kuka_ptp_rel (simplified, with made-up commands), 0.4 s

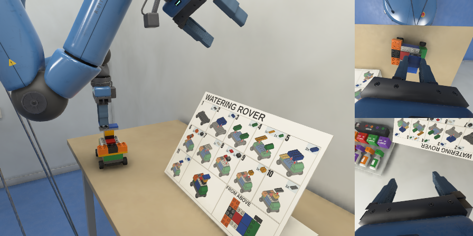R joints 4 12 141 0 -98 -32, 551 -249 456, 81 -6 -58, -25 86 -44, 94. L joints -24 -16 124 0 -108 30, 306 114 151, 0 0 -100, -10 99 0, 31. Torso joints 786. Base. Camera 293 -762 449, 29 90 -32, 95 -30 3

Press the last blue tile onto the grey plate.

L: PTP_REL {A1 -0.43, A2 -0.27, A3 -1.30, A4 -0.67, A5 1.26, A6 0.21}
L: GRIP(0.1)
